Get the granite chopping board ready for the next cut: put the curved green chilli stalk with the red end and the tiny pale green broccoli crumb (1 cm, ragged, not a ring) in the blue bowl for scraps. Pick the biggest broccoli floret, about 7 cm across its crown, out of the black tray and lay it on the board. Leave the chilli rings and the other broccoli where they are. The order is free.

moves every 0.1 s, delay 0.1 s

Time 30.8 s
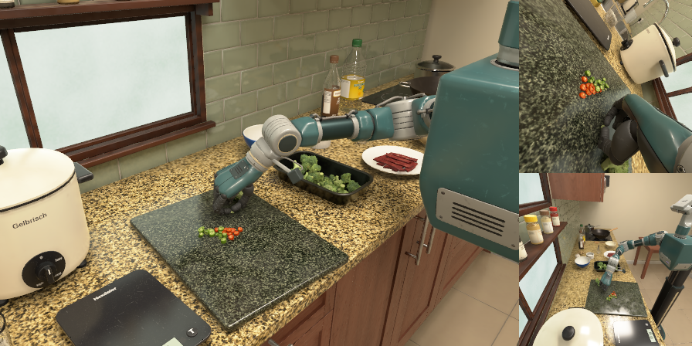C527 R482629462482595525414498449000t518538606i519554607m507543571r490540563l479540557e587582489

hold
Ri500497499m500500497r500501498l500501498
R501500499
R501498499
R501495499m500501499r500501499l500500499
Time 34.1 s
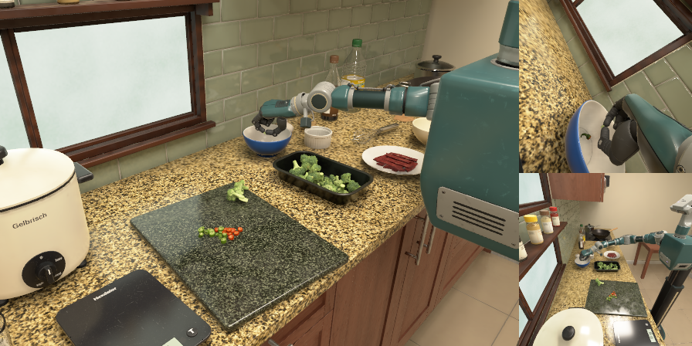C527 R502616553470587538408462513000t518538606i519554608m507544568r490541561l478540555e613573496

R494519505t499501499m500500501
R497511501t500501500i500499500
Rt500499500i500501500m500500499
R500499498i500502500m500500499
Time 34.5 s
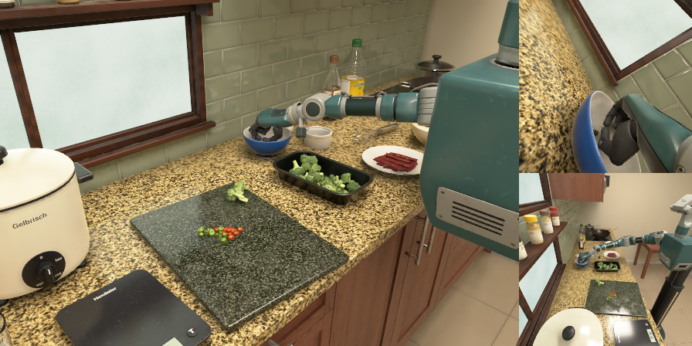C527 R500623556470587539408462513000t517538606i519554608m507544569r490541561l478540555e608576495

Rt500497500i499503500
Rt500495500i499506500m500500502r500500502l500500502
Rt500496500i499506500m500499504
Rm499499505r500500502
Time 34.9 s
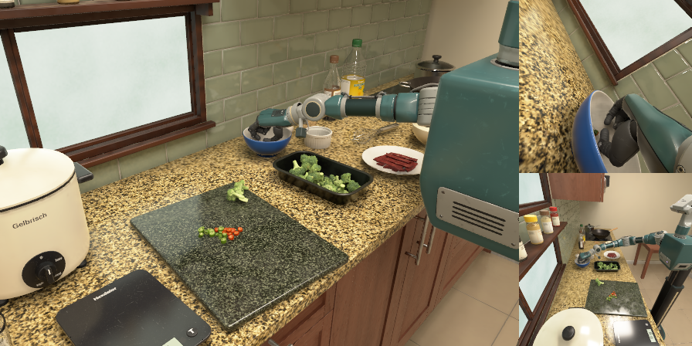C527 R500623556470587539408462513003t517534606i518559608m507544569r490541562l478540556e608576495

Rr500500502l500500502
Rm500500502r500500502
Rr500500502
hold
Rm500501501l501499501
hold
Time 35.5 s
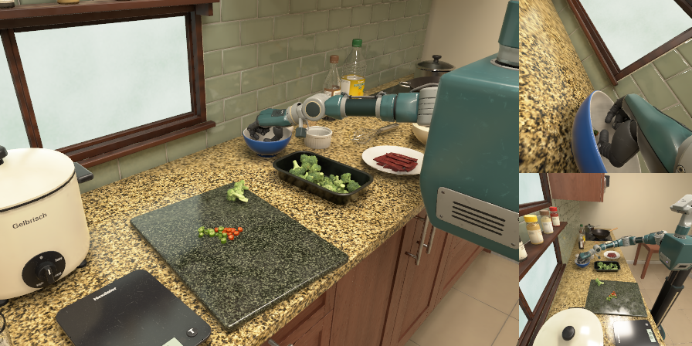C527 R500623556470587539408462513005t517533606i518562608m507543574r490541566l478540559e608576495

hold
hold
R500499497
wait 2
R501498497
hold
R503493495
R506483492
